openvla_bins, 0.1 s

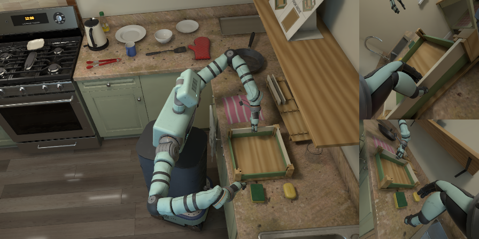R 258 333 1385, 24 52 82, 74 -64 19, 60, tips 12 3 104, 17 76 106, 4 76 105. L 432 55 1795, 8 67 74, -2 -74 67, 15, tips 13 -26 105, 18 -53 106, 4 -53 106. Base. Camera 2421, -7 -65 -76

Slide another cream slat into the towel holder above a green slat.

128 128 128 128 128 128 190 128 128 128 128 128 128 128 128 128 128 127 126 128 128 128 45 128 128 128 128 128 128 128 128 128 128 128 128
